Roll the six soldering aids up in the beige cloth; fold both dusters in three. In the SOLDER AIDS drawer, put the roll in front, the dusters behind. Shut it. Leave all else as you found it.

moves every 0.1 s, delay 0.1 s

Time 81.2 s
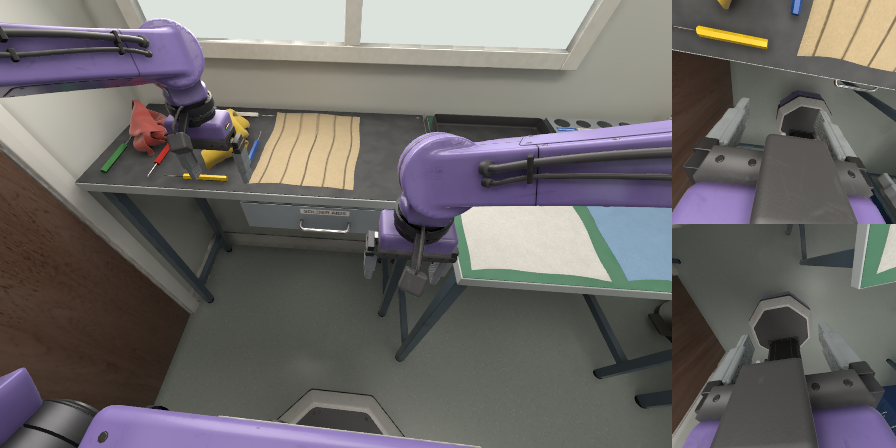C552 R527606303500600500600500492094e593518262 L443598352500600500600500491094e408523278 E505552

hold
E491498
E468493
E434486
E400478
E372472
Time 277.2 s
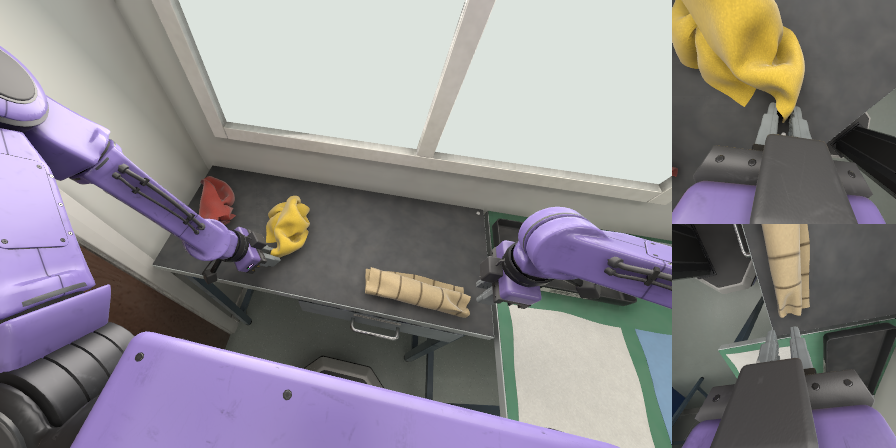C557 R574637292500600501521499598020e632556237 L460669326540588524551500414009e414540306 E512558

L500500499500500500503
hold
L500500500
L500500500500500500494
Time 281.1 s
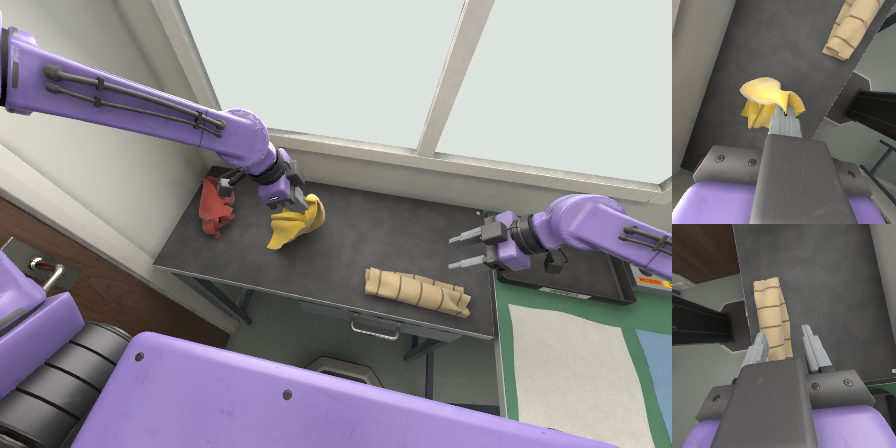C557 R561634312442580513521500598049e633564237 L484622336532594510506508401002e415519287 E512558

R490498509502500508500 L515464502501508501500
R491498507502500507500 L513465502501507500500
R492498505501500506500 L512465501501505499500
R492498505501500506500 L511465500502505499500
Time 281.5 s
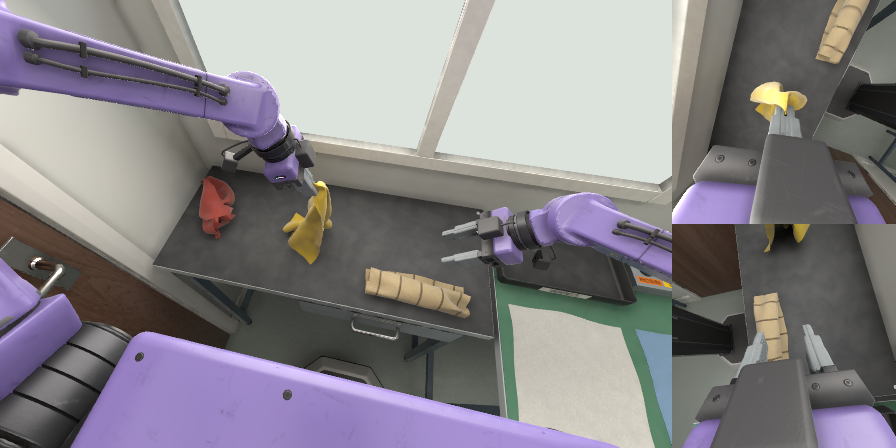C557 R557634315435575514521500598052e633565239 L489610337531595508497510401002e414517285 E512558

R492498505501500506500 L510465499502505499500
R492498505502500506503 L510464499502505499500e494498493
R491498504502500506500 L510465498502505499500
R491498504501500506500 L509465499502505499500
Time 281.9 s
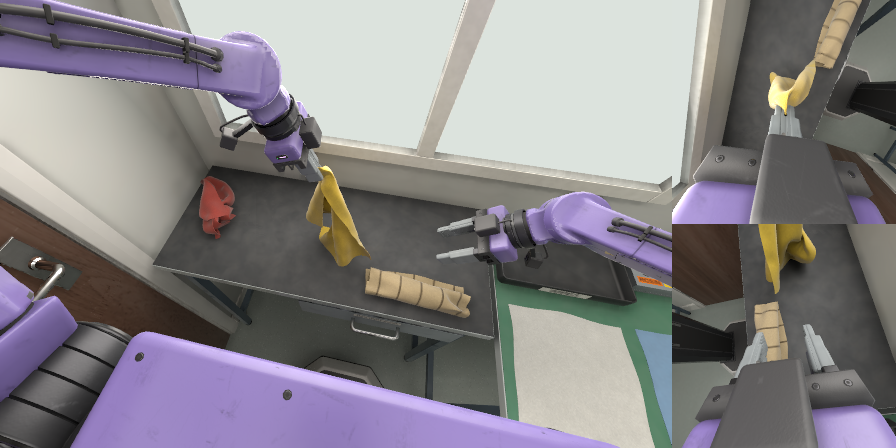C557 R555633317430570515521500598055e633566241 L492599336533594509492512401002e413516282 E512558

R491498504501500505500 L509465499502505499500
R491498504501500505503 L509465499501505499500
R492498503502501505500 L510465499501505499500e498500498
R492498503502500506500 L510465498501505499500e495504502
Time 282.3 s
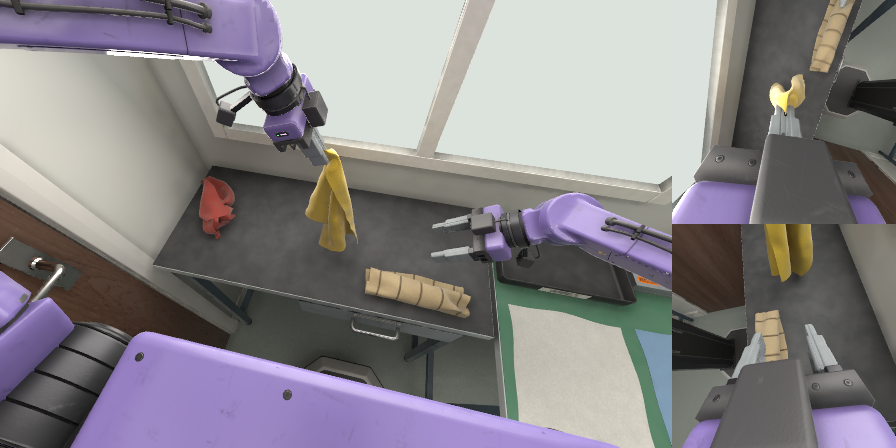C557 R552633318426566516521500598058e633567242 L495588336534594509487514402002e413515280 E512558

R492498503502500506500 L510465498502505499500e493507505
R491498504501500506500 L509464499502504499500e494508507
R491498504501500505500 L509465499502504499500e495508508
R491498504501500505503 L509466499501504499500e497507509
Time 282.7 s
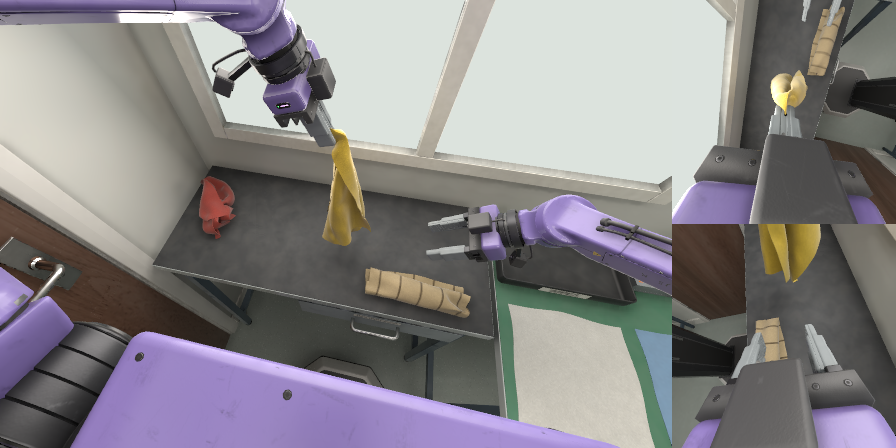C557 R549632319422561517521500598058e633569243 L498577336535593509482516403002e411517282 E512558

R494498503 L507475499501503499500
hold
hold
hold
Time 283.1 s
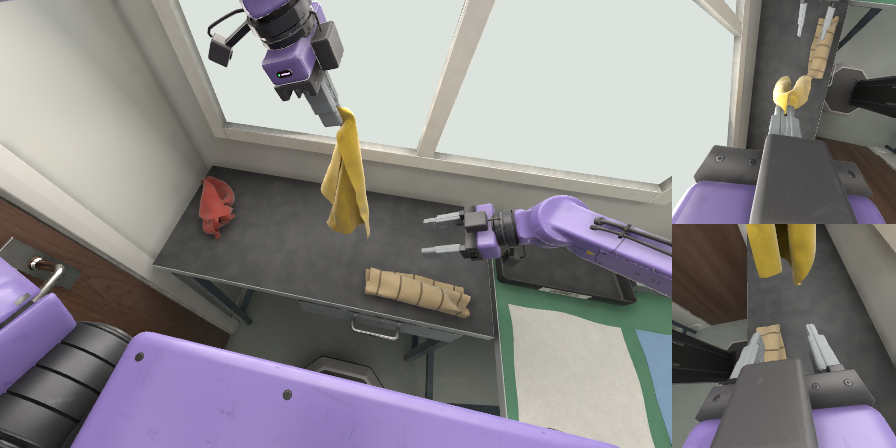C557 R547631320420558517521500598061e632569244 L500569335536593509480517404002e410519283 E512558

hold
hold
hold
hold
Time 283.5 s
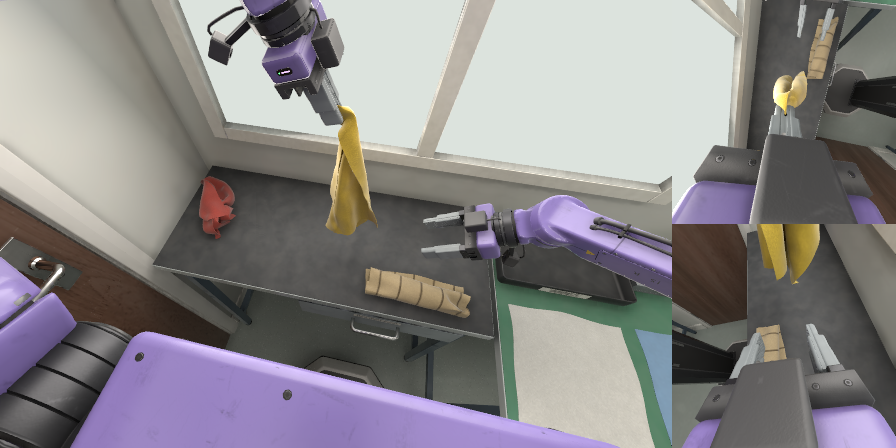C557 R547631320420558517521500598061e632569244 L500569335536593509480517404002e410519283 E512558

hold
hold
hold
L500500500500501500500
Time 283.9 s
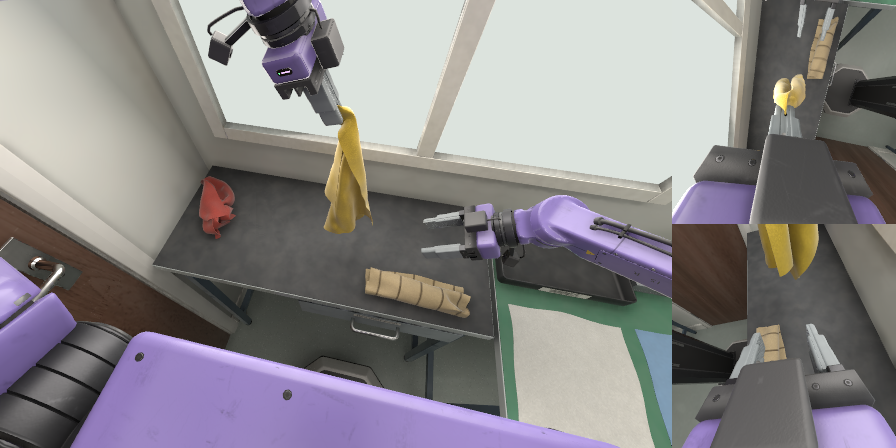C557 R547631320420558517521500598061e632569244 L500569335536593509480517404002e410519284 E512558

hold
hold
hold
hold
